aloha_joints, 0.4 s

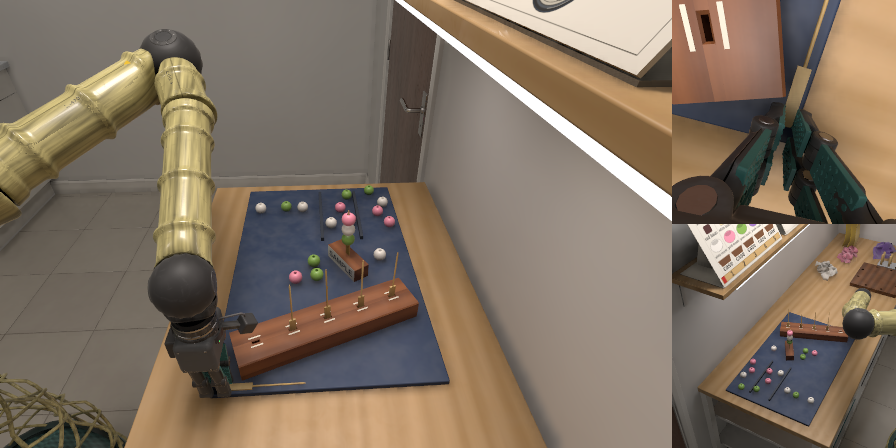R joints 108 13 -80 141 90 -68 97, 167 -613 30, 0 -1 -100, -94 -34 0, 11. Torso joints 610. Base. Camera -141 -918 647, 77 23 -59, 29 -96 0
[1.877, 0.232, -1.395, 2.464, 1.578, -1.181, 1.694, 0.09, 0.610, 0.000, 0.000, 0.000]

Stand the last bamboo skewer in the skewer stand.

[1.888, 0.247, -1.426, 2.451, 1.546, -1.187, 1.696, 0.00, 0.610, 0.000, 0.000, 0.000]
